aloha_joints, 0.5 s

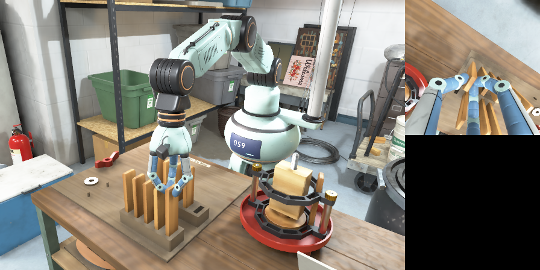R joints -9 55 49 3 65 97, 698 133 166, 13 9 -99, 4 -100 -8, 7, tips 0 -16 147, 6 7 145, -6 7 144. Torso joints 320. Base. Camera 1121 528 549, -74 -54 -39, -60 80 4
[-0.166, 0.952, 0.850, 0.058, 1.129, 1.685, 0.05, 0.000, -0.016, 0.147, 0.006, 0.007, 0.145, -0.006, 0.007, 0.144, 0.320, 0.000, 0.000, 0.000]

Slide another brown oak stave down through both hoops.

[-0.233, 0.872, 0.736, 0.047, 1.372, 1.366, 0.00, 0.000, 0.000, 0.138, -0.005, -0.006, 0.136, 0.004, -0.005, 0.136, 0.320, 0.000, 0.000, 0.000]
